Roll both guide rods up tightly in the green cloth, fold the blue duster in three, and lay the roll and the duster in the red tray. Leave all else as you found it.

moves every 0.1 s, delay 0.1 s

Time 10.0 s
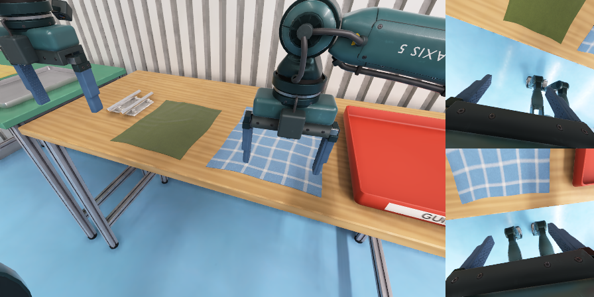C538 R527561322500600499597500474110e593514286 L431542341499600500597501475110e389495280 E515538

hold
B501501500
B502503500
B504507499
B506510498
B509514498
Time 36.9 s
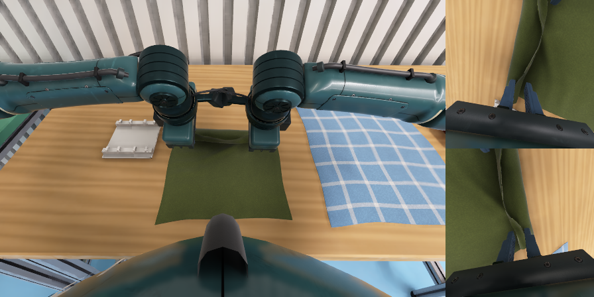C548 R520582335502590543503457590020e594540306 L485582337502591542496542409020e409535306 E500549

R500502489492500500500 L499502489492500501500
R499504484488500501500 L500504484488500500500
R499505482485500501500 L500505482485500500500
R499500487484500501500 L500500486484500500500
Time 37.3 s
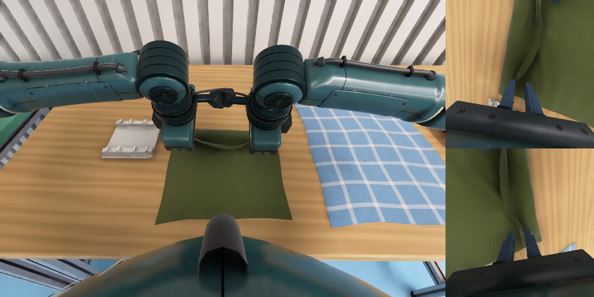C548 R520583331501595533503467594020e594541306 L484583332501595533496533406020e409536306 E500549

R499493495485500501500 L500493494485500500500
R500488507486500501500 L501487507486500500500
R501486517487500500500 L501485517487500501500
R501489525490500500500 L501489525490500500500
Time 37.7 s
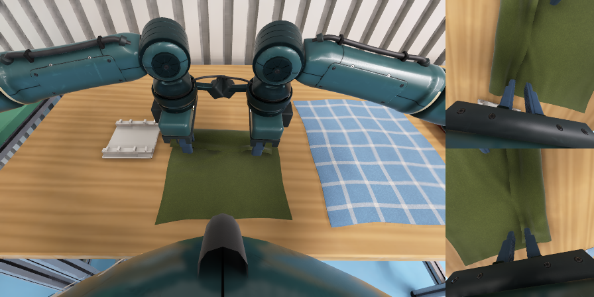C548 R519581329500599511504489599020e592540307 L484580330501599511496511401020e411535307 E500549

R501495526494500500500 L501495526494500500500
R501498517 L501498517497500500500
R501499507
L500500501
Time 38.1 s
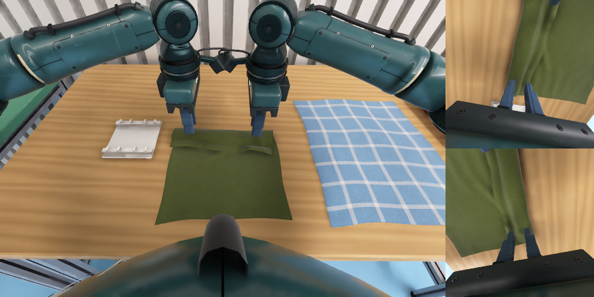C548 R520578338500600500504500600020e588538309 L485577339500600499496499400020e417534309 E500549

hold
R500501500500500500535 L500501501500500500535
R499501502 L501501503
R498503504 L502503505
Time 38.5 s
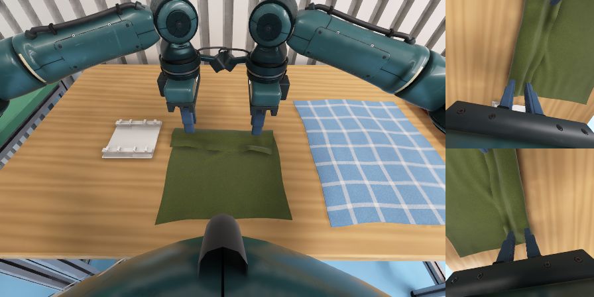C548 R520578338500600500504500600023e588538309 L485578340500600500496500400023e417534309 E500549

R499506505 L501506505
R500510503 L500509504
R500513502 L500513502
R500516501 L500516501
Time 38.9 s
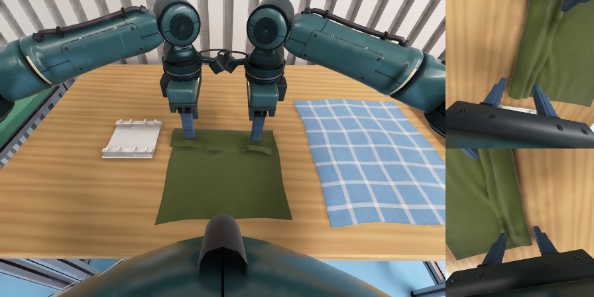C548 R519581340500600500504500600055e587539309 L485580342500600500496500400055e418535310 E500549

R500516501 L500516500
R500513500 L500513500
R500507500 L500508500e499499500
R500502500 Le499497500
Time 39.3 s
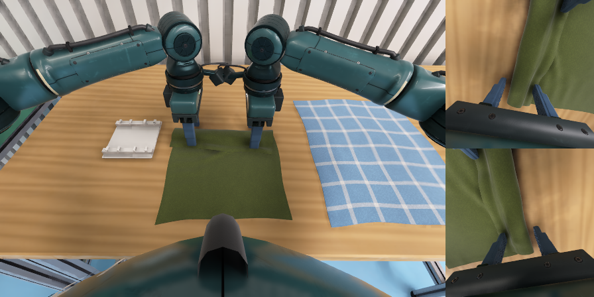C548 R519587340500600500504500600055e587543309 L485586342500600500496500400055e418538309 E500549

hold
hold
R500501500500500500482 L500500500500500500482
hold
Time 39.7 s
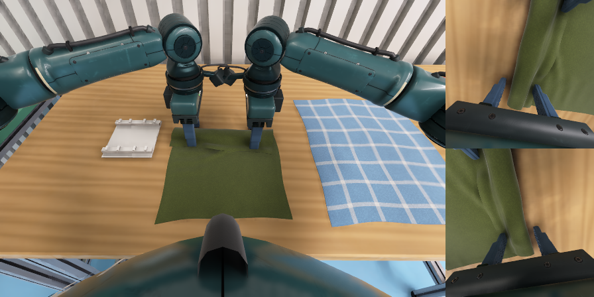C548 R519587340500600500504500600055e587543309 L485586342500600500496500400055e418537310 E500549

L500500499
R500500500
hold
R500500500
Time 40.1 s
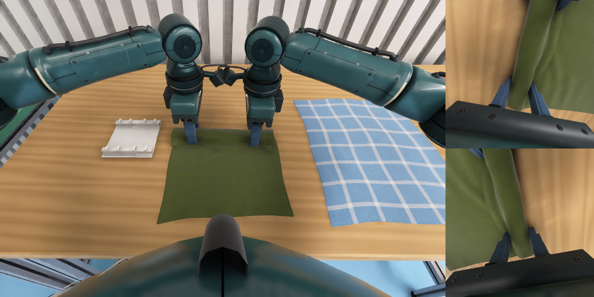C548 R519587340500600500504500600037e587543309 L485586342500600500496500400037e417537310 E500549

R500500499 L500500499501500500500
R500499497503500500500 L499499497503500500500
R500498495506500500500 L499498495506500500500
R500497494509500500500 L500497495509500500500
